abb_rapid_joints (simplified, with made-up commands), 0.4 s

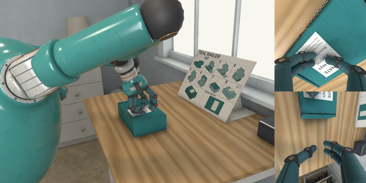R joints 126 77 -108 140 72 -71 110, 414 -212 166, 37 -10 -92, 88 -27 38, 17, tips 0 -18 145, 12 16 147, -12 16 146. L joints 95 28 -70 83 76 -83 -81, 506 -43 72, 6 -9 -99, 91 41 2, 22, tips 0 20 128, 12 -17 129, -12 -19 130. Torso joints 433. Base. Camera -67 -819 524, 55 76 -34, 79 -61 -7
T_ROB_R: MoveAbsJ [125.9,76.8,-107.5,140.4,71.8,-71.3,109.9], v10, fine, tool0;
T_ROB_R: g_MoveTo 17.3;
T_ROB_R: Set_thumb [0.0,-17.9,145.5];
T_ROB_R: Set_index [11.5,16.5,146.7];
T_ROB_R: Set_middle [-11.5,16.4,146.2];
T_ROB_L: MoveAbsJ [94.6,27.9,-69.9,83.2,76.4,-83.5,-81.5], v10, fine, tool0;
T_ROB_L: g_MoveTo 21.6;
T_ROB_L: Set_thumb [0.0,20.3,128.3];
T_ROB_L: Set_index [11.5,-17.5,128.6];
T_ROB_L: Set_middle [-11.5,-19.3,130.2];
Set_torso [433.4];
Set_base [0.0,0.0,0.0];

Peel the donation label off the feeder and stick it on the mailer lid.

T_ROB_R: MoveAbsJ [125.9,76.8,-107.5,140.3,71.8,-71.3,109.8], v10, fine, tool0;
T_ROB_R: g_MoveTo 17.5;
T_ROB_R: Set_index [11.5,16.5,146.3];
T_ROB_R: Set_middle [-11.5,16.3,146.2];
T_ROB_L: MoveAbsJ [92.5,30.7,-70.4,91.8,75.3,-84.1,-76.1], v100, fine, tool0;
T_ROB_L: g_MoveTo 23.8;
T_ROB_L: Set_thumb [0.0,20.1,129.1];
T_ROB_L: Set_index [11.5,-20.4,131.0];
T_ROB_L: Set_middle [-11.5,-19.7,130.3];
